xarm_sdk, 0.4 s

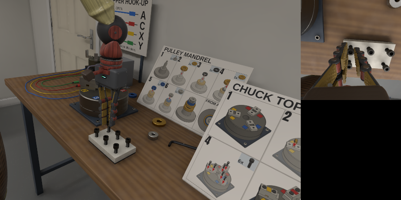R 349 -364 71, 0 0 -100, -28 -96 0, 14. Camera -149 -656 408, 87 28 -41, 35 -93 11
arm.set_servo_cartesian([349.4, -364.0, 70.7, 180.0, 0.1, -16.0])
arm.set_gripper_position(87)

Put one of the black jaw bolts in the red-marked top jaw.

arm.set_servo_cartesian([370.4, -354.4, 150.2, 180.1, 0.2, -3.3])
arm.set_gripper_position(0)
